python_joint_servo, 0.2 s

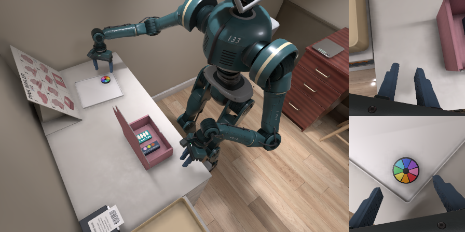R joints 21 51 -5 68 57 -88 -55, 450 -537 84, 11 10 -99, 66 -76 0, 82. L joints 8 29 -21 121 19 -90 6, 442 218 121, 47 -2 -88, -38 -91 -18, 26. Torso joints 469. Base. Camera 737 460 977, -39 -44 -81, -79 61 5
right.servo_j([0.366, 0.896, -0.093, 1.181, 0.990, -1.528, -0.961])
right.gripper.move(0.082)
left.servo_j([0.143, 0.498, -0.359, 2.114, 0.327, -1.579, 0.106])
left.gripper.move(0.026)
torso.move(0.469)
base.move(0.000, 0.000, 0.000)

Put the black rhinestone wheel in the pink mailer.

right.servo_j([0.386, 0.842, -0.132, 1.093, 0.951, -1.454, -0.992])
left.servo_j([0.145, 0.497, -0.359, 2.112, 0.328, -1.579, 0.105])
